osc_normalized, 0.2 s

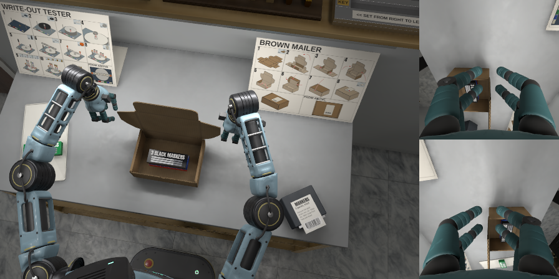R 607 -186 1017, -2 14 -99, -100 0 2, 23, tips 19 -19 131, 19 20 131, -19 19 131, -19 -20 131. L 606 236 1017, -2 -14 -99, 100 0 -2, 23, tips 18 20 131, 19 -19 131, -19 -19 131, -19 19 131. Base. Camera 169 -214 2165, 33 7 -94, 17 -98 -2

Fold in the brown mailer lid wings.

[0.000, 0.161, -0.018, 0.000, 0.000, 0.000, 0.62, 0.005, 0.015, 0.001, 0.000, -0.017, 0.002, 0.000, -0.015, -0.001, 0.000, 0.016, -0.002, 0.002, -0.161, -0.016, 0.000, 0.000, 0.000, 0.61, 0.000, -0.013, 0.000, 0.000, 0.010, -0.001, 0.000, 0.013, -0.001, 0.000, -0.010, -0.001, 0.000, 0.000, 0.000]
